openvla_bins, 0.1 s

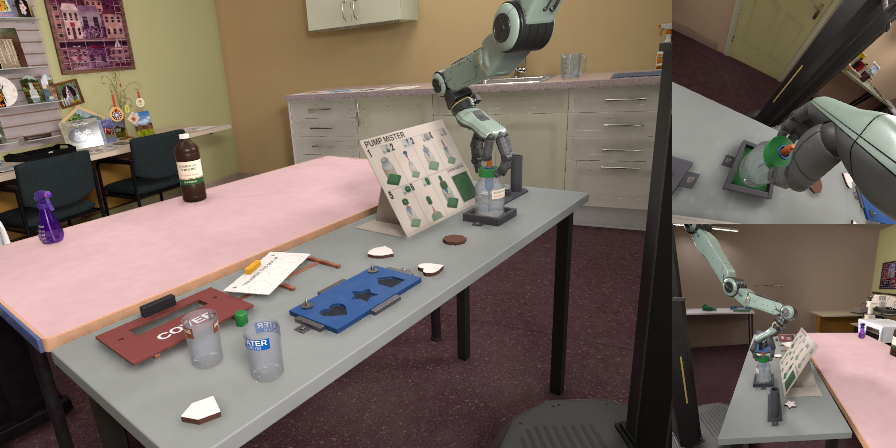R 411 -148 1382, 9 95 30, 57 20 -80, 51, tips 19 20 149, 31 90 150, 8 90 150, -13 52 68. Base. Camera 458, -9 -95 -31

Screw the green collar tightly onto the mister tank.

128 128 128 129 133 129 115 128 128 128 128 128 128 128 129 128 128 128 128 128 128 128
